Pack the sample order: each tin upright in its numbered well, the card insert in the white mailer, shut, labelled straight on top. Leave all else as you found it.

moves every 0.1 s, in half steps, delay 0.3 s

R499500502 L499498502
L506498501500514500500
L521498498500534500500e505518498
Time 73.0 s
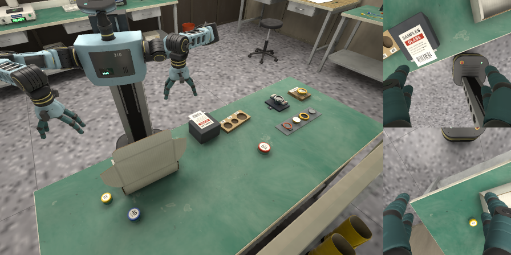C545 R374631384500600500598500519112t519434631i519566631m481566631r481434631e313588429 L482627439500600500402500481112t519566631i519434631m481434631r481566631e516588506

L541498496500558500500e508524501
L558498493500574500500
L571498492500586500500
L577498490498594499500
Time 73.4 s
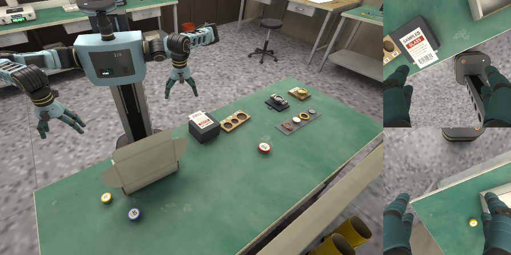C545 R374631384500600500598500519112t519434631i519566631m481566631r481434631e313588429 L485627439500600500400500497112t519566631i519434631m481434631r481566631e516590506

R497498503 L581498490499598497500
L582498488499600497500
L581498490501600498500
L575496489501596498500e499498497
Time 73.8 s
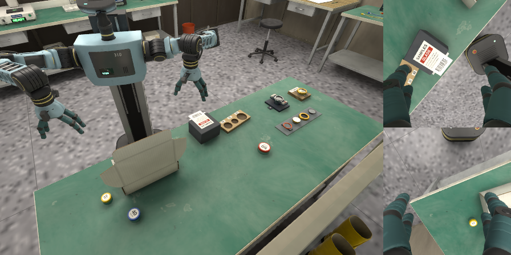C545 R374631384500600500598500519112t519434631i519566631m481566631r481434631e313588429 L498627437499600500411499546112t519566631i519434631m481434631r481566631e518594508

L565498492501588498500e499498497
L551496494499578497500e498494499
L534498498498558499500
L516498498498534499500
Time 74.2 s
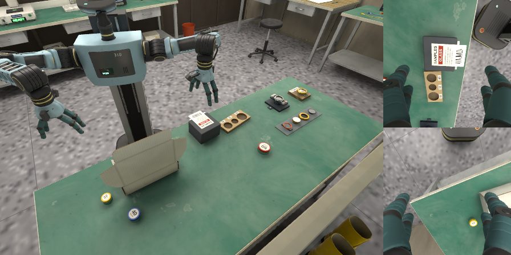C545 R374631384500600500598500519112t519434631i519566631m481566631r481434631e313588429 L511627435499600500449499586112t519566631i519434631m481434631r481566631e518595508

L504498500
L499498502501504498500
hold
hold
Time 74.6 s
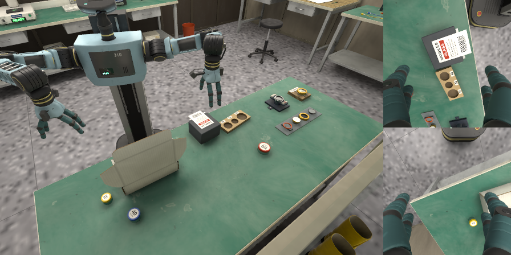C545 R374631384500600500598500519112t519434631i519566631m481566631r481434631e313588429 L515627434499600500473500596112t519566631i519434631m481434631r481566631e518595508

hold
R499492502e503494499 L497490501e499492497
R499482502e503482499 L497480501e499480497
R497466501e503468499 L497464501e499466497
R497452501e503456499 L497452503e499454497
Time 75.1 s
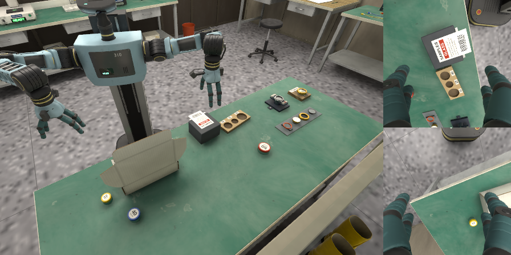C545 R374630384500600500598500519112t519434631i519566631m481566631r481434631e313588429 L515627434500600500473500596112t519566631i519434631m481434631r481566631e518595508

R497440503e503448499 L497438503e499444497
R498434504e504442500 L497434503e499440497
R498438504e503444499 L497436501e499440497
R497440501e503442499 L497438501e499440497
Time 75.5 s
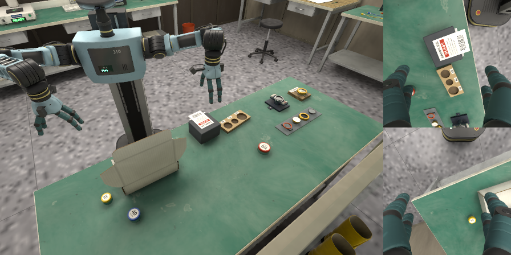C545 R374623384500600500598500519112t519434631i519566631m481566631r481434631e313581429 L515620434500600500473500596112t519566631i519434631m481434631r481566631e518588507

R497442501e503444499 L499442502e499442497
R497442501e503444499 L499442502e499442497
R497444503e503446499 L498444504e499444497
R498446504e503448499 L497446503e499446497
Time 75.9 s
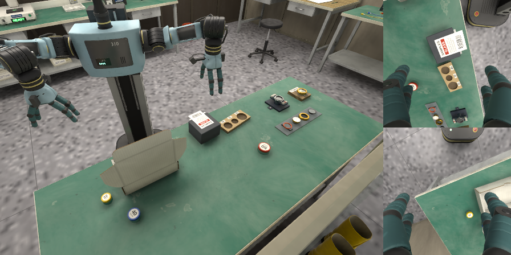C545 R374613384500600500598500519112t519434631i519566631m481566631r481434631e314571430 L515609434500600500473500596112t519566631i519434631m481434631r481566631e517578507

R497448503e503450499 L497446503e499446497
R497450501e503452499 L497450501e499448497
R497450501e503452499 L497448501e499448497
R497452501e503452499 L497450501e499450497
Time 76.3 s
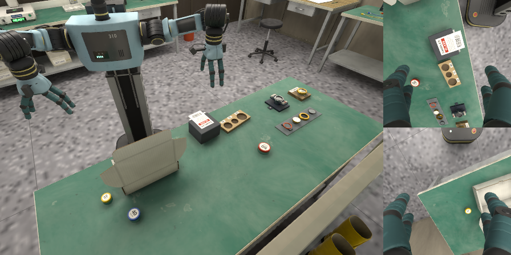C545 R374604384500600500598500519112t519434631i519566631m481566631r481434631e314563430 L515600435500600500473500596112t519566631i519434631m481434631r481566631e517570507

R498452504e501452498 L497450503e501450498
R498448504e501448498 L497448503e501448498
R497446503e501446498 L498446504e501444498
R497450501e501446498 L499450502e500444500
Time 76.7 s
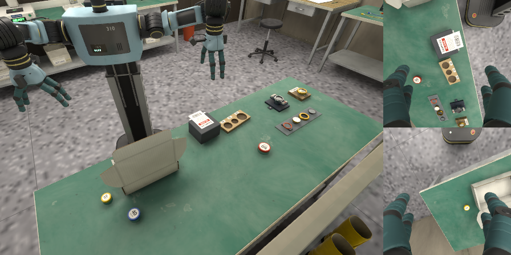C545 R374596384500600500598500519112t519434631i519566631m481566631r481434631e314554430 L515592434500600500473500596112t519566631i519434631m481434631r481566631e517561507

R497460501e501454498 L497460501e500450500
R497474501e501470498 L497474501e500466500
hold
hold
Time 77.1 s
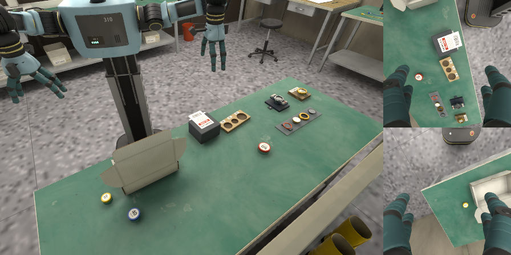C545 R374588384500600500598500519112t519434631i519566631m481566631r481434631e313546429 L515584434500600500473500596112t519566631i519434631m481434631r481566631e518553507

hold
L497496503 B500500501
R498498504 B504497507
B510493518
B518488532
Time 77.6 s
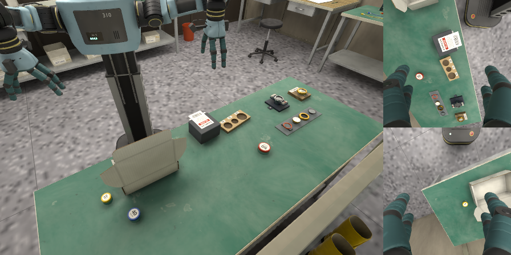C545 R374586384500600500598500519112t519434631i519566631m481566631r481434631e313544429 L516583434500600500473500596112t519566631i519434631m481434631r481566631e518551508

B525484546
B532480557
B537477567
B541475573
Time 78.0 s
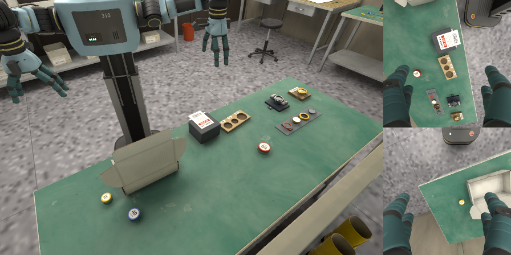C545 R382586377500600500596500526112t519434631i519566631m481566631r481434631e318544416 L519583438500600500465500594112t519566631i519434631m481434631r481566631e515550511

B544474578
B545473580
B545474580
B543475577
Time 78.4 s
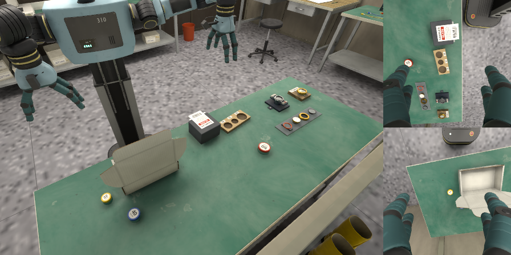C545 R405586360500600500589500545112t519434631i519566631m481566631r481434631e334544386 L526583447500600500447500585112t519566631i519434631m481434631r481566631e508551518

B539476571
B534478562
B529482552
B522486540
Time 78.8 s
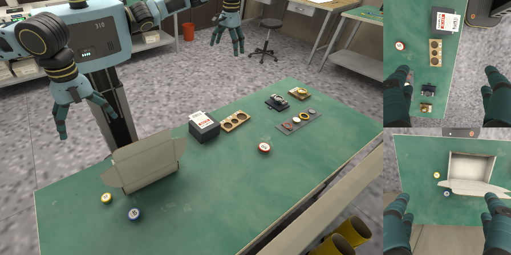C545 R433587347500600501577500564112t519434631i519566631m481566631r481434631e358544358 L532583459500600500430500571112t519566631i519434631m481434631r481566631e499551525

B514491527
B507495513
hold
hold
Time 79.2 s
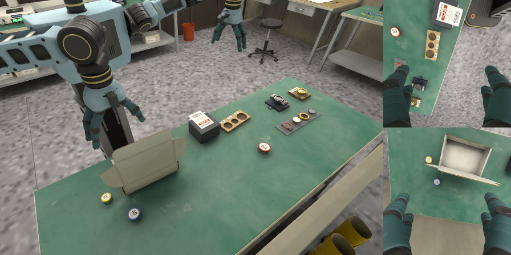C545 R450587343500600500569500573112t519434631i519566631m481566631r481434631e373544344 L535583466500600500422500562112t519566631i519434631m481434631r481566631e493551528

hold
hold
hold
R494526489500494500500t500509500i500491500m500491500r500509500 L502526490500498500500t500490500i500510500m500510500r500490500
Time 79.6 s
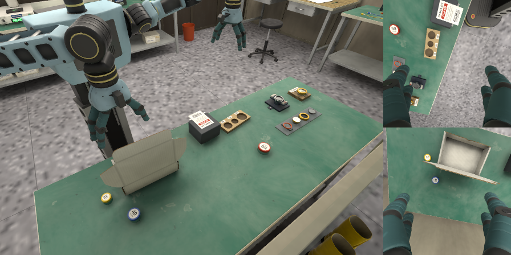C545 R450586344500600500568500573112t519434631i519566631m481566631r481434631e374544344 L534582468500600500421500562112t519566631i519434631m481434631r481566631e493551528

R489552480500488500500t500512500i500488500m500488500r500512500 L506554481500496500500t500488500i500512500m500512500r500488500
R484584467500482500500t500511500i500489500m500489500r500511500 L509592469500492500500t500489500i500512500m500512500r500488500
R480606456500478500500t500511499i500490499m500490499r500510499 L513614460500492500500t500489500i500511500m500511500r500489500
R481620450500476500500t500511500i500489500m500489500r500511500 L516630455500490500500t500489500i500511500m500511500r500489500
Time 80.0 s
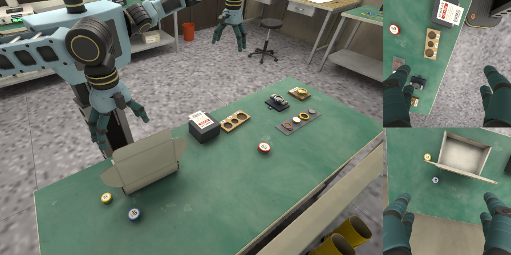C545 R450590342500600500566500575102t519441632i519559632m481559632r481441632e374545343 L535586466500600500421500561102t519558632i519441632m481441632r481559632e494551527

R479624449500474500500t500511500i500489500m500489500r500511500 L518636453498490499500t500489500i500511500m500511500r500489500
R480626452500472500500t500512500i500488500m500488500r500512500 L518638453498490499500t500490500i500511500m500511500r500489500e526526457
R479626453499472497500t500512500i500489500m500489500r500511500 L518640453499490497500t500497500i500505500m500505500r500495500
R482628457499470497500t500510500i500489500m500489500r500511500 L518640453499490497500t500488499i500519499m500519499r500481499
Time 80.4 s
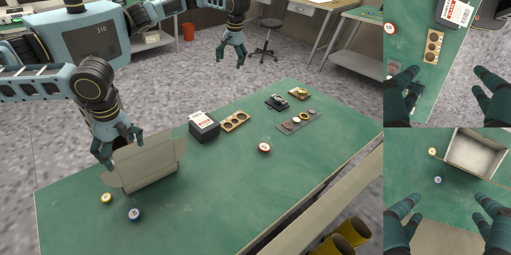C545 R448608334499600501556500583076t519455631i519547631m481547631r481453631e371553340 L538606459499600501418499557076t519545631i519453631m481453631r481547631e497553523

R484628462499470497500t500505500i500495500m500495500r500505500 L518638453499488497500t500497500i500504500m500504500r500496500
R486630472498472499500t500503500i500495500m500495500r500505500 L518638453496488498500t500486498i500519497m500519497r500481497
R489632480498472499500t500503499i500497499m500497499r500503499 L518638453496488498500t500503500i500495500m500495500r500505500e524538417
R491634490498474499500t500507498i500489498m500489498r500511498 L518638453496490498500t500504500r500506500e521546409
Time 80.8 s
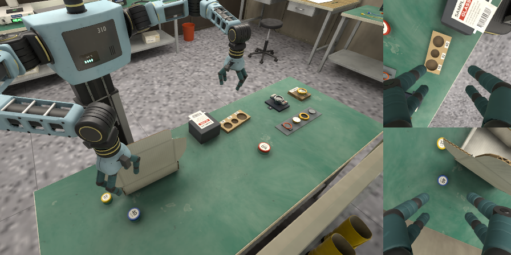C545 R445629327500600501541499591053t519467631i519536631m481536631r481464631e370563339 L542630451499600501414499552053t519535631i519467631m481467631r481533631e501558513

R495632496500476500500t500502499i500496499m500496499r500504499 L519632456499492497500
R497616501500478500500t500498500i500500501m500500501r500500501 L517612462499492497500
R497592501498480499500t500496501i500503501m500503501r500497501 L511588470499492497500
R497556503 L506552481
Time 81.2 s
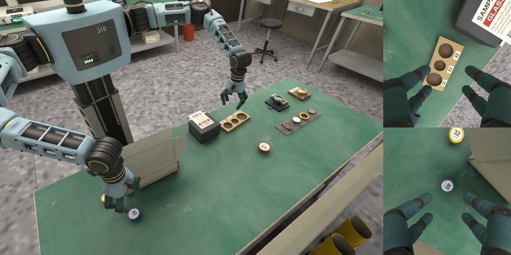C545 R444652324499600500526500596041t519472630i519529630m481529630r481471630e373572340 L545653443499600501411498546058t519537631i519464631m481464631r481536631e505565499

L501524492
hold
R497498501501500498500
hold
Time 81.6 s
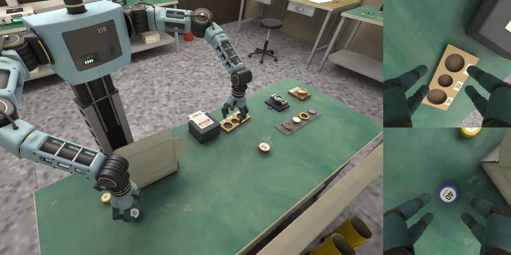C545 R444664324499600500518500598047t519468631i519531631m481531631r481469631e375578341 L547664439499600501410499543060t519538631i519462631m481462631r481538631e505572491

hold
R499498502500500500500
hold
hold
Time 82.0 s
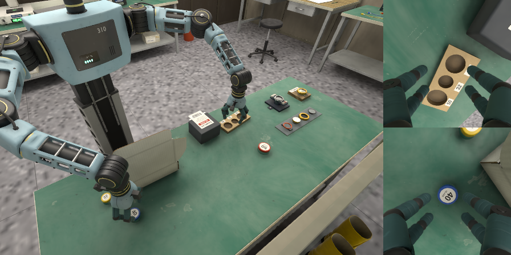C545 R444664324500600500518500598047t519468631i519531631m481531631r481468631e375578341 L547664439500600501410499543060t519538631i519462631m481462631r481538631e505572491

R497498501 L497496503
hold
L497496503
hold
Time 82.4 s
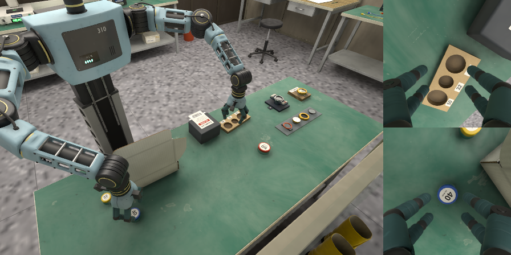C545 R444664324500600500518500598047t519468631i519531631m481531631r481468631e375578341 L547664439500600500410500543060t519538631i519462631m481462631r481538631e505572491

hold
R495518502
R494538504e516514507
R493554506
R496556505
R497550503
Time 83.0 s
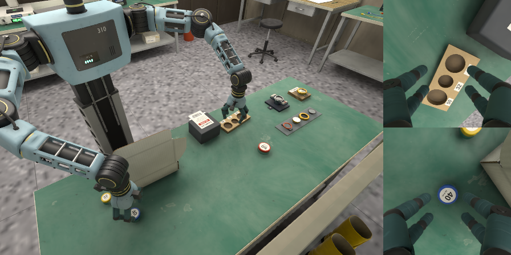C545 R444665324500600500518500598047t519468631i519531631m481532631r481468631e376579341 L547664440500600500410500543060t519538631i519462631m481462631r481538631e505571492

R497538501
R497522501
hold
hold
